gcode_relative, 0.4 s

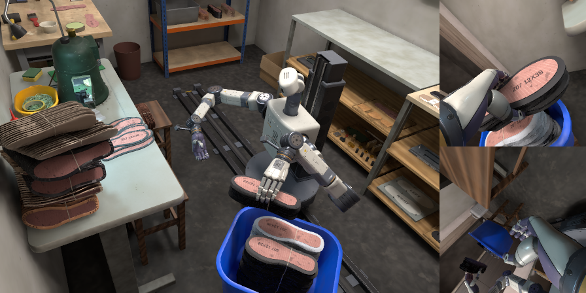R 519 -24 539, -3 95 31, 11 31 -94, 47, tips 15 16 124, 21 78 125, 4 78 125, -13 78 122, -28 80 110. L 435 489 761, 28 24 -93, -70 -60 -38, 82, tips 15 -5 125, 21 -108 123, 4 -96 126, -13 -95 122, -28 -100 105. Base. Camera 932 1209 1706, -29 -70 -65, -94 34 6

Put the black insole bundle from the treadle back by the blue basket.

T1 G91 G1 X0.0 Y0.0 Z0.0 A0.0 B0.0 C0.0 S46.7
T2 G91 G1 X0.0 Y0.0 Z0.0 A0.0 B0.0 C0.0 S67.0
M100 (base) -10.7 73.9 4.2
